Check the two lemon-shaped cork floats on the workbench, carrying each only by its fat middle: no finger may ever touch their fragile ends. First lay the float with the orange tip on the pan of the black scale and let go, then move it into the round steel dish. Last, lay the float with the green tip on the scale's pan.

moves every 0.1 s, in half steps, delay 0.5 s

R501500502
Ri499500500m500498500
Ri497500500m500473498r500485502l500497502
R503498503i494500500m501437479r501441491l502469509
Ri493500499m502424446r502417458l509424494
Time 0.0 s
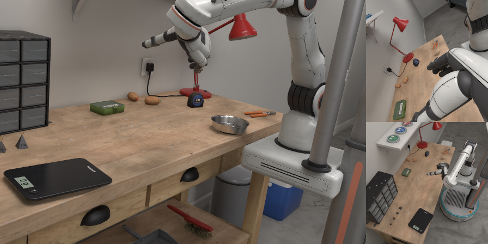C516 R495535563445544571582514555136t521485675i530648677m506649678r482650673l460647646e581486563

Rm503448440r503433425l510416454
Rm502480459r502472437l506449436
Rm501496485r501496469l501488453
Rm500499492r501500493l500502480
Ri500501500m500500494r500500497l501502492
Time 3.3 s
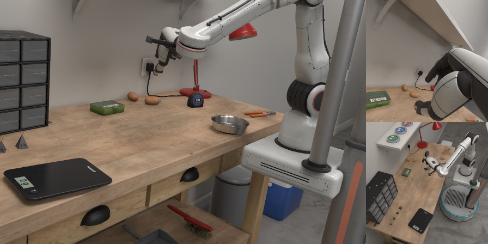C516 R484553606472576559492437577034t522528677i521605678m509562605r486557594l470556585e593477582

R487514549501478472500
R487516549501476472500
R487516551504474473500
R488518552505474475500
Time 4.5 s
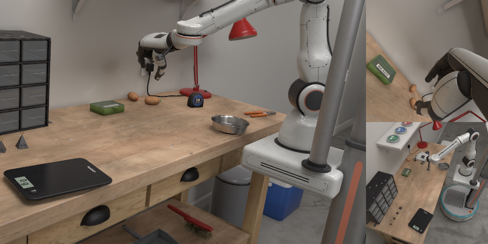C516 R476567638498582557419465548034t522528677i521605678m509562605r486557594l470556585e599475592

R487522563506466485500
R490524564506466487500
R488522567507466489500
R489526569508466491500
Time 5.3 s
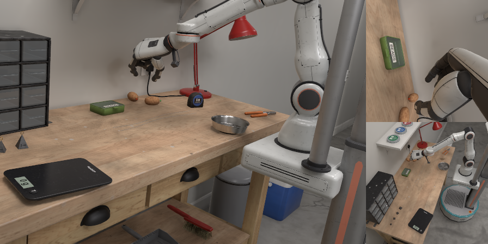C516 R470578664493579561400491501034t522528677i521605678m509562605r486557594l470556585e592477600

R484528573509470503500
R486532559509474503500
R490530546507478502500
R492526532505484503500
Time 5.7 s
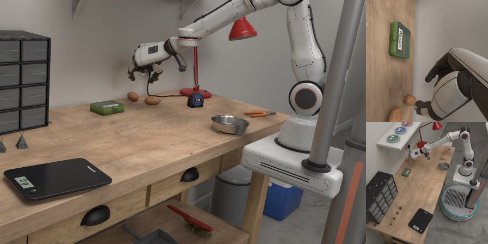C516 R466584677484577562403497478034t522528677i521605678m509562605r486557594l470556585e587480607

R496518518503490501500
R498508507
hold
R502498499501500502500
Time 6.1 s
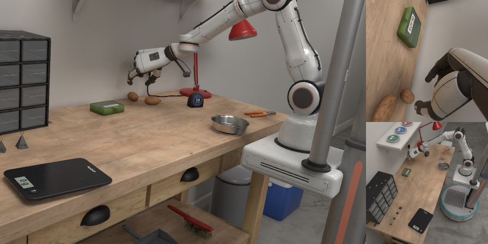C516 R462593693468572561411500453034t522528677i521605678m509562605r486557594l470556585e579487621

hold
hold
hold
hold
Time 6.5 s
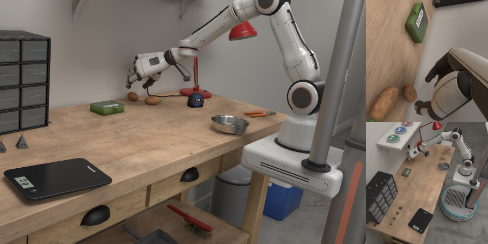C516 R460596697463571560415500448034t522528677i521605678m509562605r486557594l470556585e577489624

hold
R504496499
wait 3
R500514506t500504500i500497500
R496528514
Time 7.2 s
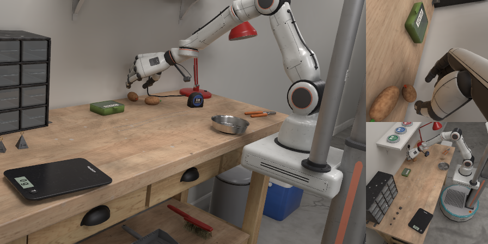C516 R460596697463571560415500448034t522528677i521605678m509562605r486557594l470556585e577489624

R492540520t500512498i501488498m500500497r500500497l500500497
R489540523t500501500i500499500m500500501r500500499l499500500
R490538522t501508499i501492499m500500499r500500498l500500499
R492528520t499495501i499504501m500500502r500500502l500500502
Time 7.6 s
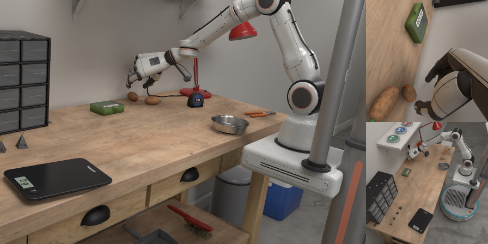C516 R460596697463571560415500448034t522528677i521605678m509562605r486557594l470556585e577489624

R494520513t499496501l501500501
R496514508
R499506504t500498500
hold
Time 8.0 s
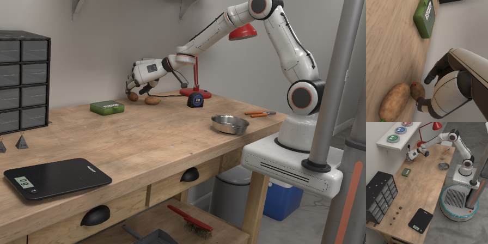C516 R458605701463571560415500448024t522535676i522599677m509561604r486557592l469556583e573494628

hold
hold
Rt500503500i500497500
R500500500t500505500i500495500
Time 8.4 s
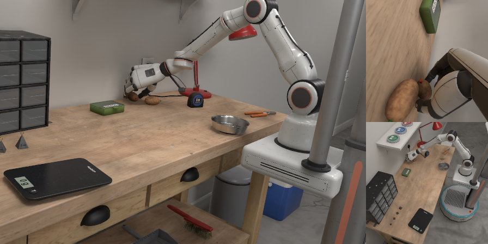C516 R457610704463571560415500448028t521532677i521602678m509561605r486557594l470556585e569498632

Rt500505500i500495500
Rt500505500i500495500
Rt500504500i500495500
Rt500504500i500495500
Rt500499500i500499500
R502496499t500503499i500496499m500500499r500500499l500500499
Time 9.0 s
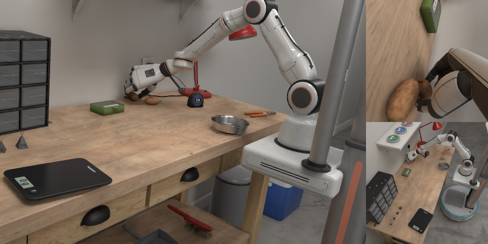C516 R456610704463571560415500448023t521535677i522598678m509561605r486557594l470556585e569498632

R502484499t501507498i501492498m500500496r500500496l500500497
R503468497t501510498i501490498m500499495l501500496
R503452489i501491498m500500495r500500496l501501496
R500442475500496500500t501510498i501491498m500500495r500500496l501501496
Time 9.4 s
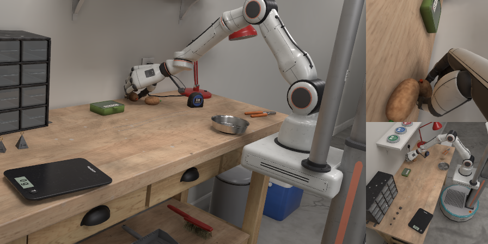C516 R456610704463571560415500448018t521538677i522595679m509561605r486557594l470556585e569498632

R500446448499492498500m500500495r500500496
R500458422499490498500m500500496r500501496l501501497
R496474404500488500500m500500496r500501496l500501497
R496488398500486500500m500500496r500501496l500501497
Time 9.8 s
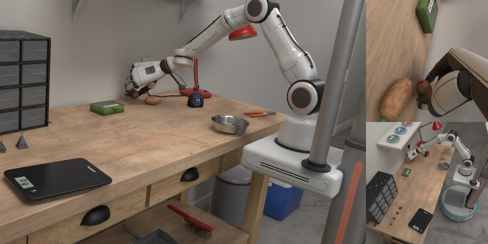C516 R457606704463571560415500448016t522539676i522593678m509561601r486557590l470556581e570497631

R496496398500484500500m500501496r499501496l500501497
R495498396500484500500
R497498396500484500500m500502498r499502498l500501498
R498498398498484501500
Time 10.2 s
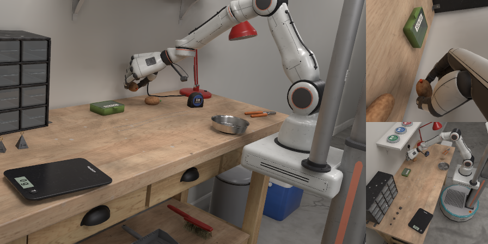C516 R456595691459571558418500443016t522539676i522593678m509561595r486557585l470557577e575490624

R496498398497482499500
R496498398497482499500m500501499r500502499
R496498398498482501500
R498496398498482501500
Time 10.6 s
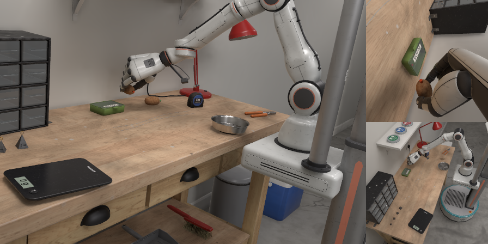C516 R454594665452570553426501432017t522539676i522593678m509563590r486559581l469559573e579484613

R498496398500482500500
R498496398500480500500
R496496398498480501500
R497498400498482501500
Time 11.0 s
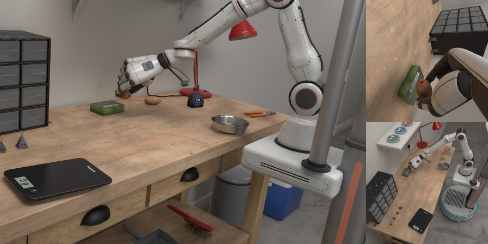C516 R452594645447571547434500425018t522539676i522593678m509564589r486560580l469559572e580482609

R497498400498480501500
R496496398498480501500
R496496398498480501500
R497494400498480501500
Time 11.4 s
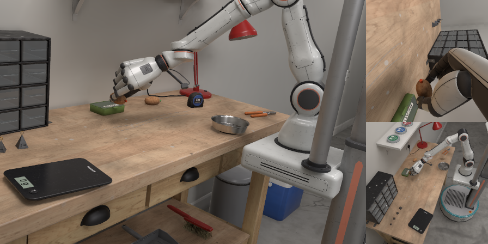C516 R451594622441570539445501416018t522539676i522593678m509564589r486561579l469559572e582481603

R497494402498480501500
R497496400498480501500
R497498400498480501500
R496496398498480501500
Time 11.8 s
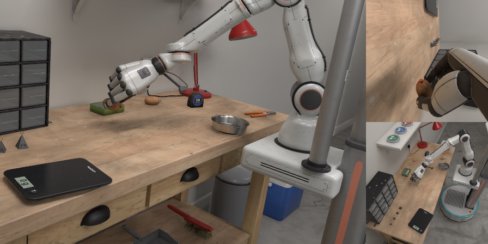C516 R449594599436570531457501410018t522539676i522593678m509564589r486561579l469559572e582480598

R496494398498480501500
R497496400498482501500
R497496400498482501500
R497496400498482501500
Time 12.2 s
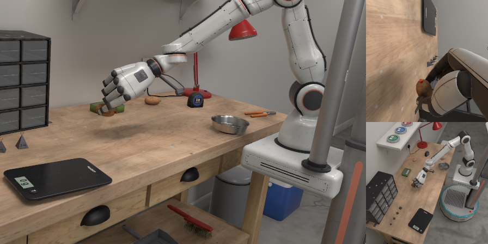C516 R447593576432571521471501404018t522539676i522593678m509564589r486561579l469559572e580481594

R495494401498482501500
R495496401498482501500
R495496401498482501500
R496494398498482501500
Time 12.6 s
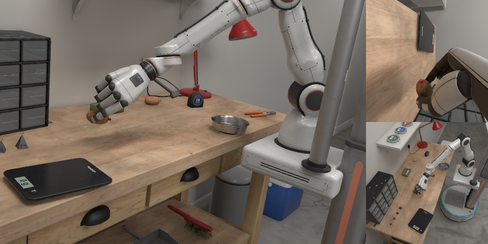C516 R446593553430571512484501401018t522539676i522593678m509564589r486561579l469559572e577482588

R496494398498484501500
R496494398498484501500
R494496399498484501500
R495500401498484501500
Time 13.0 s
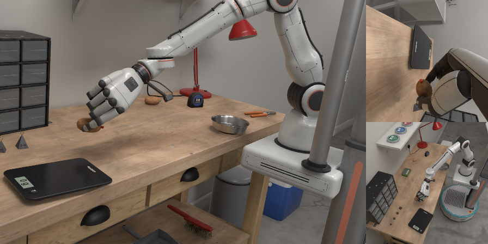C516 R444592530429571503497501400018t522539676i522593678m509564589r486561579l469559572e572485582

R495512413498486501500
R495522426498490501500
R498534448498492501500
R498540469
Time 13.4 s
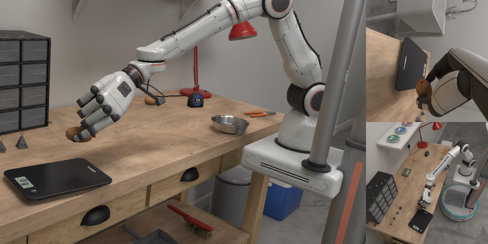C516 R443592507430571494509501400018t522539676i522593678m509564589r486561579l469559572e567490575

R499538490
R499530498499498503500
R501514502
R501504502498500501500
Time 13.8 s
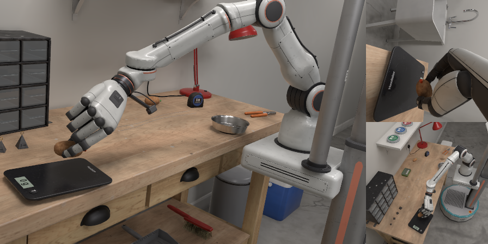C516 R441596488431572488518501402018t522539676i522593678m509564589r486561579l469559572e560497567

hold
R503498501
hold
hold
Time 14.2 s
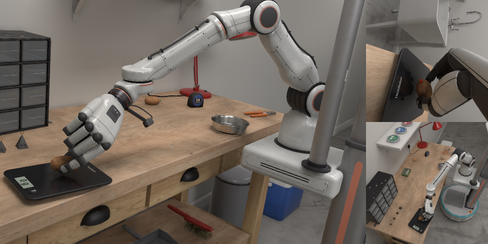C516 R441604485431571487519501402018t522539676i522593678m509564589r486561579l469559572e557502564

hold
R501496504
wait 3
R503502501
R503506501
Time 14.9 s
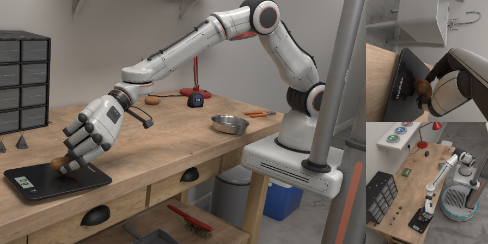C516 R441604485431571486519500402018t522539676i522593678m509564589r486561579l469559572e556502564

R503508501
R503508501
R503508501
R503508501
R503498501
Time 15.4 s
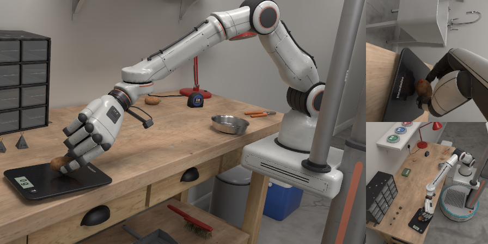C516 R441604485431571486519500402018t522539676i522593678m509564589r486561579l469559572e556502564

hold
hold
hold
hold
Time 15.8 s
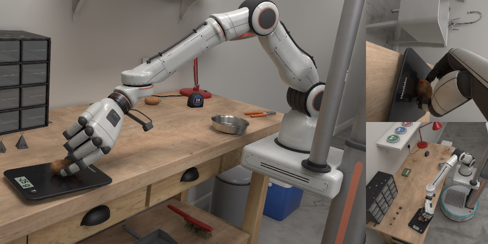C516 R441606485431571486519500402018t521539676i522593678m509564589r486561579l469559572e556503564

hold
Rt500506499i500494499
R502500499t500501500i500499500
Rt500499500i500501500
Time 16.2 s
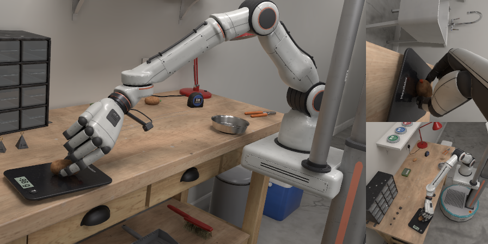C516 R441606485431571486519500402018t521539676i522593678m509564589r486561579l469559572e556503564

Rt500499500i500501500
R501500502t500498500i500502500
R503496501t500498500i500502500
R509486503t500493500i500507500m500499504r500499502l500499502
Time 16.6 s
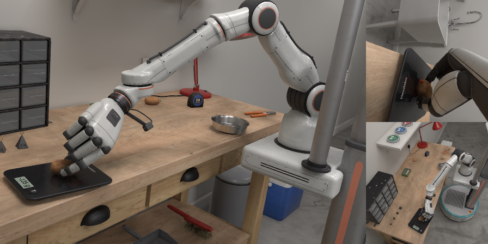C516 R441606485431571486519500402018t521539676i521594678m509564589r486561579l469559572e556503564

R516474505t500491500i500509500m500499508r500495505l501496504
R525462506t501493500m500499508r500497508l501497507
R532458506m500500509r500499505l501499504
R532460506500498500500m499499507r500500503l501500503
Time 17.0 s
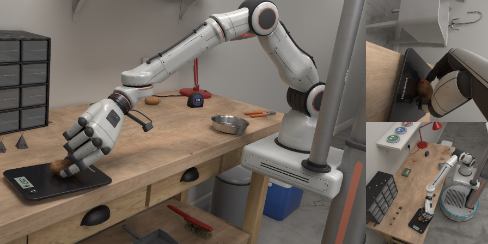C516 R441606485431571487519500402022t521537677i521596678m509564589r486561579l469559572e556503564

R525468506m499499506r500500503l501500502
R514482504m500500503l500500502
Rm500500502r500500503l500500502
R503500501r500500503l500500502
